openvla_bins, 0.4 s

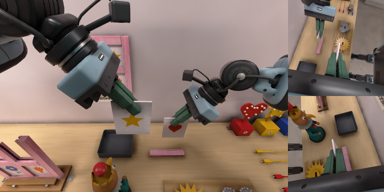R 98 80 406, -61 63 48, -1 -61 79, 3. L -20 21 250, 59 63 50, 2 61 -79, 3. Base. Camera 1354, 0 -79 -61

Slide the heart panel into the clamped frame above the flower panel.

128 128 128 128 128 128 1 128 128 128 128 128 128 0 129 183 128
